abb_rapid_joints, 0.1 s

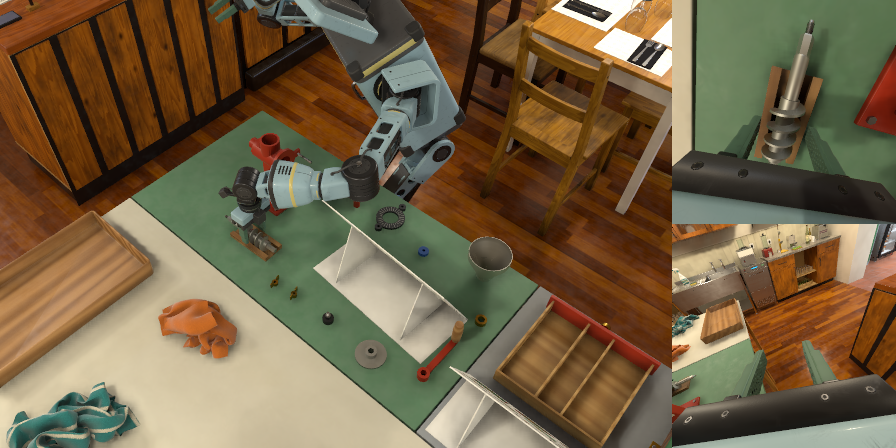R joints 84 49 -11 137 -127 99 38, 501 -285 365, 90 16 -40, 17 -98 0, 50. L joints 115 52 -95 80 -90 82 -31, 579 377 47, 1 -1 -100, -85 -52 0, 62. Torso joints 393. Base. Camera 743 1589 1501, -21 -61 -76, -94 33 0
T_ROB_R: MoveAbsJ [83.8,48.7,-10.9,136.5,-127.3,98.6,38.1], vmax, fine, tool0;
T_ROB_R: g_MoveTo 50.3;
T_ROB_L: MoveAbsJ [115.4,52.3,-94.6,80.1,-89.9,82.3,-30.9], vmax, fine, tool0;
T_ROB_L: g_MoveTo 62.4;
Set_torso [392.7];
Set_base [0.0,0.0,0.0];

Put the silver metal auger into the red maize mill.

T_ROB_R: MoveAbsJ [83.8,48.7,-10.8,136.5,-127.3,98.6,38.1], vmax, fine, tool0;
T_ROB_L: MoveAbsJ [114.0,51.9,-94.8,79.4,-90.5,80.9,-31.1], vmax, fine, tool0;
Set_base [0.0,0.3,0.0];
